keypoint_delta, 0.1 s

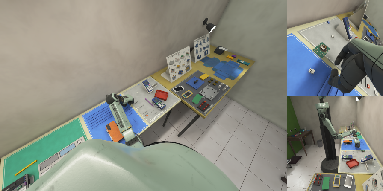R -147 767 501, 1 100 1, 67 -2 75, 5, tips 22 39 128, 24 74 131, 8 53 89, -14 49 80. Base. Head 40 52. Camera 805, 0 78 62, 100 0 0

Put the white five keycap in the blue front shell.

R466508503495500494500501502t500500501i500499500m500500500r500500499 B500500500
